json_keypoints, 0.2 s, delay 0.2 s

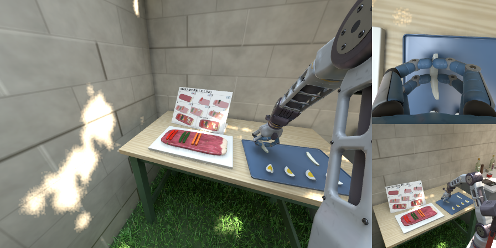R 879 -258 52, 35 -7 -93, -21 -98 0, 0, tips 18 -10 128, 18 5 127, -18 14 131, -18 -14 131. Base. Camera 333 186 460, 89 -4 -46, -4 -100 0
{"arm": {"points": [836.4, -249.5, 164.1, 880.8, -248.3, 52.2, 876.7, -267.9, 52.2], "thumb": [18.4, -10.0, 128.1], "index": [18.4, 5.5, 126.8], "middle": [-18.4, 14.3, 130.8], "ring": [-18.4, -14.1, 130.9]}, "base": [0.0, 0.0, 0.000]}

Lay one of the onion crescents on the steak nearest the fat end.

{"arm": {"points": [842.1, -220.4, 178.8, 887.1, -221.2, 67.1, 882.4, -240.8, 67.2], "thumb": [18.4, -10.1, 127.7], "index": [18.4, 5.3, 126.6], "middle": [-18.4, 5.9, 126.5], "ring": [-18.4, -5.2, 126.0]}}
